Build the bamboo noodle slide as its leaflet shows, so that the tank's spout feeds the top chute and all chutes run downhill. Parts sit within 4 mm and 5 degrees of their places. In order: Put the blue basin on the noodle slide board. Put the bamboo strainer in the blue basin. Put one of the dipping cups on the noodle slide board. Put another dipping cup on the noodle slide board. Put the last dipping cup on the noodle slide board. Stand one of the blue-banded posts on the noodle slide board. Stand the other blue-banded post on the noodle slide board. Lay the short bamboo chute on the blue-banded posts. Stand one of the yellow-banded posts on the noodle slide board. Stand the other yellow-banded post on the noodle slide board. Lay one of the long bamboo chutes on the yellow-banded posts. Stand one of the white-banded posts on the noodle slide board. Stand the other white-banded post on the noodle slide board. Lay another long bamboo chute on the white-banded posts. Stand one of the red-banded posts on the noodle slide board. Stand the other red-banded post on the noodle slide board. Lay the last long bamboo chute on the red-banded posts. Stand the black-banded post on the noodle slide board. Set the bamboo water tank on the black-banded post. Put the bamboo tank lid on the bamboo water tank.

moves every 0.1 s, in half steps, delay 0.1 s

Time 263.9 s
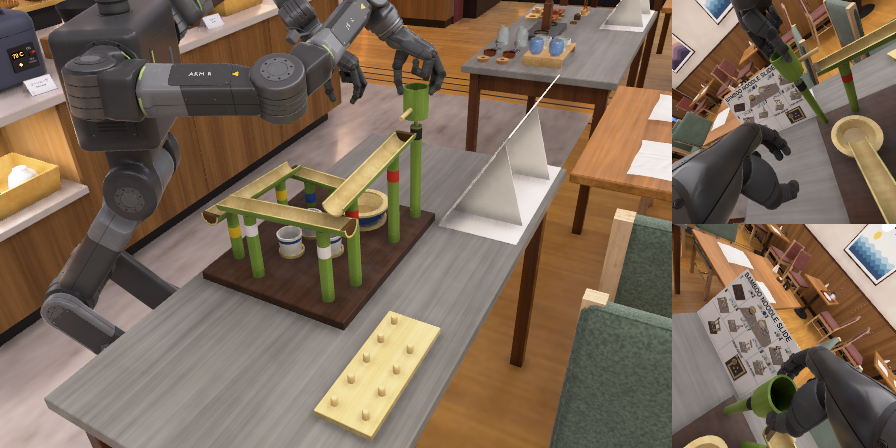C533 R538616557500600497600500494049t515512625i524575626m507576626r490543556l478542551e469590497 L497633595500600500403500526037t515479624i524427625m506427625r490460566l479461560e441560670

R499498496508498499500
hold
R498500498
R498502498502500500500
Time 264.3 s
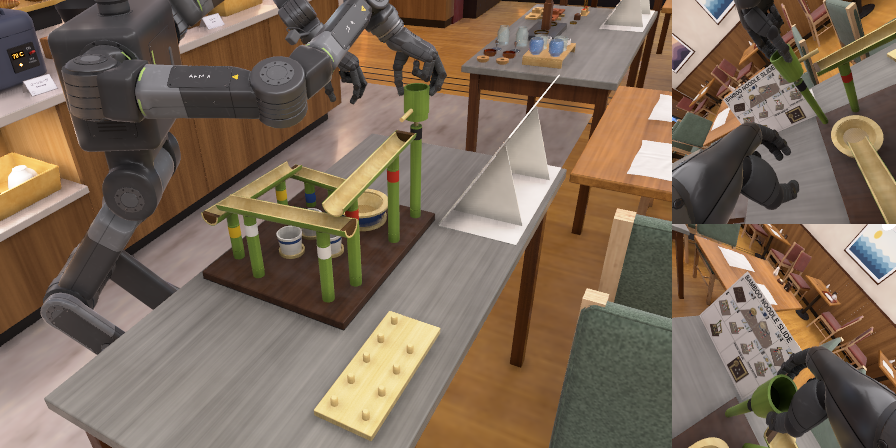C533 R538616556500600500600500494049t515512625i524575626m507576626r490543556l478542551e469592495 L497633595500600500403500526037t515479624i524427625m506427625r490460566l479461560e441560670

R498508498
R498510498
R498510498
R498510498
